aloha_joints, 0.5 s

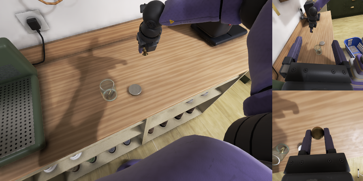R joints 108 51 -123 91 -103 56 54, 457 -256 116, 37 -11 -92, -16 -99 5, 27. L joints 31 44 9 112 128 -81 120, 318 139 334, 9 -99 -7, -94 -6 -34, 68. Torso joints 390. Camera 102 -32 460, 48 -25 -84, -46 -89 0
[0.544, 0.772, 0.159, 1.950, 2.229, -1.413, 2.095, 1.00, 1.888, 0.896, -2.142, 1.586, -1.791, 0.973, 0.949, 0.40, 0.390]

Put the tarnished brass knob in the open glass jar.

[0.543, 0.772, 0.160, 1.950, 2.229, -1.412, 2.095, 1.00, 1.967, 0.721, -2.025, 1.748, -1.608, 1.188, 0.991, 0.00, 0.390]
